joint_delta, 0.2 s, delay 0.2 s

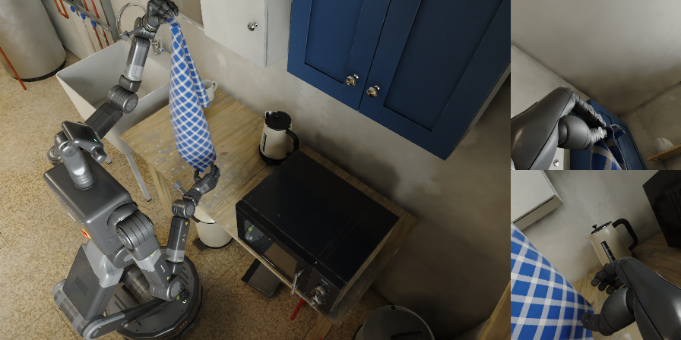R joints -4 16 -21 135 -10 -38 90, 434 -77 986, 60 76 -26, 80 -54 25, 45, tips 15 17 125, 21 77 125, 4 77 125, -13 78 122, -27 79 109. L joints 97 12 -12 55 130 -51 -39, 517 93 1583, 4 -100 9, -5 -9 -99, 0, tips 17 -39 125, 22 -52 126, 8 -49 125, -13 -47 122, -27 -49 109. Torso joints 291. Camera -132 -910 2261, 44 42 -80, 68 -73 0

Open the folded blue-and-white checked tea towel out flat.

R500500500500500500500501t500500499i500500500m500500500r500500500 L512451554414567409469500t503461478i497524488m497510494r500499500
